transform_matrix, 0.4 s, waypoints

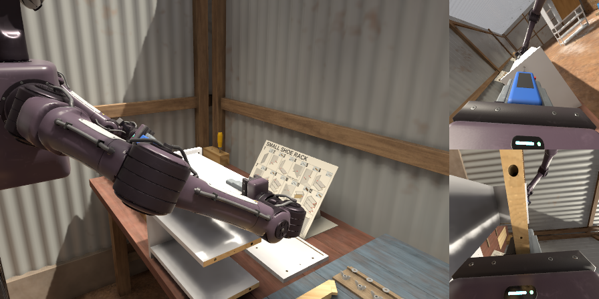R 490 -278 339, -2 100 0, 0 0 100, 16. L 445 168 344, 2 -100 -2, -71 0 -71, 42. Base. Camera 9 -940 711, 54 78 -31, 82 -57 1
right matrix: -1.000 0.000 -0.016 0.490 -0.016 0.003 1.000 -0.278 0.000 1.000 -0.003 0.339; gripper: 0.016
left matrix: -0.708 -0.706 0.016 0.445 -0.027 0.004 -1.000 0.168 0.705 -0.708 -0.022 0.344; gripper: 0.042
base: 0.000 0.000 0.000

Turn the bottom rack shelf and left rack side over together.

right matrix: -1.000 0.002 -0.018 0.489 -0.018 -0.003 1.000 -0.274 0.002 1.000 0.003 0.339; gripper: 0.001
left matrix: -0.708 -0.706 0.016 0.447 -0.020 -0.003 -1.000 0.281 0.706 -0.709 -0.012 0.346; gripper: 0.032
